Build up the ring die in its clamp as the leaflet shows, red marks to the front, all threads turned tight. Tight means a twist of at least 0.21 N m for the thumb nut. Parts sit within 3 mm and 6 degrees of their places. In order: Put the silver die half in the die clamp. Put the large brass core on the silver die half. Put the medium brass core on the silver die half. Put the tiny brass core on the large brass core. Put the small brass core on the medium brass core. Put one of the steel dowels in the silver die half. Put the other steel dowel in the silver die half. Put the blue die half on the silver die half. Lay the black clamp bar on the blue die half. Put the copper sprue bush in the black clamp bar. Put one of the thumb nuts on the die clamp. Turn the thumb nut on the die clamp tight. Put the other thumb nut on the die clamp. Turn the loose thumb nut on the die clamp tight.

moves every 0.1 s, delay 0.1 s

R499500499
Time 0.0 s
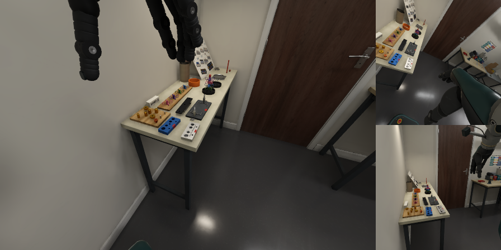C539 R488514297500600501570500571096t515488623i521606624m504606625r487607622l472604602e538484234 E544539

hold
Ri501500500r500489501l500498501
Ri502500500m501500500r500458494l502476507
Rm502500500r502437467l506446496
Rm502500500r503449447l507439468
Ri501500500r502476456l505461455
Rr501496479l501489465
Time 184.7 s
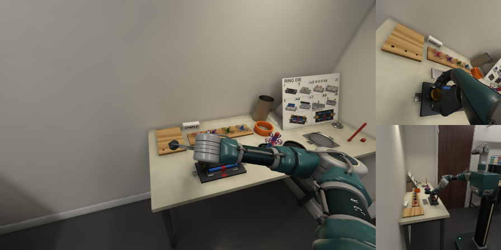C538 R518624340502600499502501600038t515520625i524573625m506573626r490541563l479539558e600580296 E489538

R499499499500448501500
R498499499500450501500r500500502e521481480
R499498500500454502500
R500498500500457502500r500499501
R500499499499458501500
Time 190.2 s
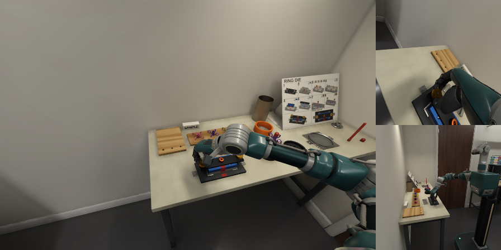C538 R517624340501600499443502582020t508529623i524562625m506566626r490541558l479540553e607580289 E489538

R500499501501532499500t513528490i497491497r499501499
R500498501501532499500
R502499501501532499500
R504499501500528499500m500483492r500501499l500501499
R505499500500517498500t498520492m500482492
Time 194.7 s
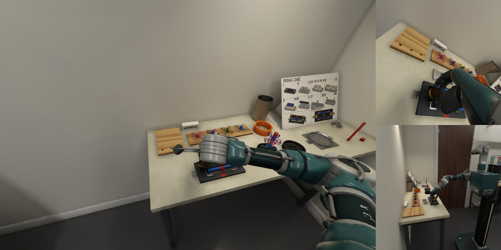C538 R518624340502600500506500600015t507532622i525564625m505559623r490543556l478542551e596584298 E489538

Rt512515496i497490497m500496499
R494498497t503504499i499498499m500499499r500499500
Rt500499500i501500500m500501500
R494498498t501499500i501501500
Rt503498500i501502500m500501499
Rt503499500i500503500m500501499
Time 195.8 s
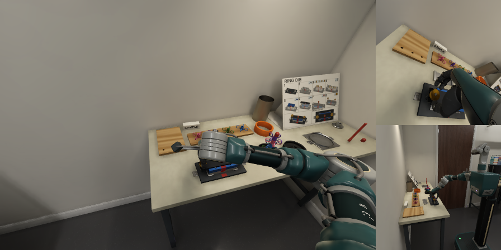C538 R518620340501600499506501600040t514519623i524574625m506575624r490541561l478541554e597582299 E489538

R502472490500492500500t500493501i500509500m500507501r500500502l500500503e509483496
R503462483500488500500t500488500i500514500m500513500r500500502l500500502
R505457477500485501500t500484500i500517500m500516500r500500502
R505461475500484501500t500482500i500516500m500517500r500500502
R504471480500487500500t500484500i499513500m500517500r500500502l501500501
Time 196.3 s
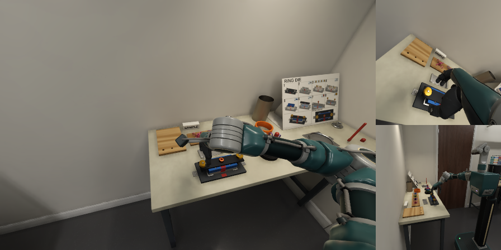C538 R520602332500600500487500599071t515504624i524590625m506590625r490541564l478539559e604573294 E489538

R502482487500491500500t500487499i500510500m500513500
R500491494m500508500r500499501
R500497498i500505499
hold
Rt500499500
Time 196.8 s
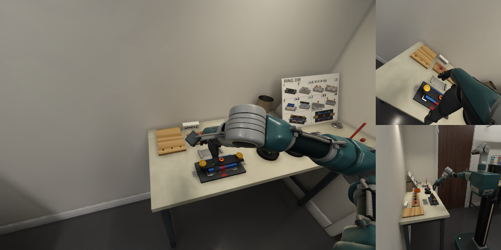C538 R521596328500600500476500597096t515489623i524605625m506606625r490540566l479539560e606570293 E489538

hold
hold
hold
hold
hold
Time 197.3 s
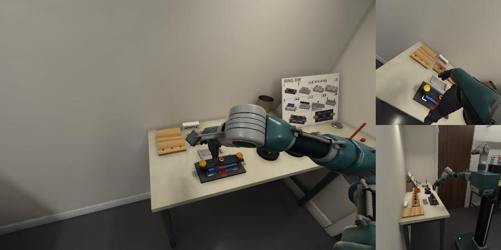C538 R521596328500600500476500597096t515488623i524606624m506606625r490540566l479539560e606570292 E489538

hold
hold
hold
hold
hold
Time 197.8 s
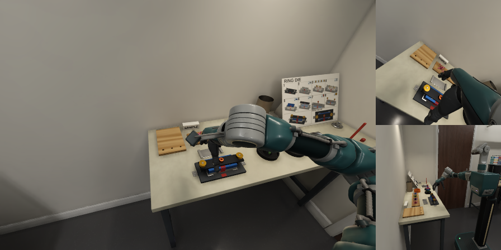C538 R521596328500600500476500597096t515488623i524606624m506606625r490540566l479539560e606570292 E489538

done
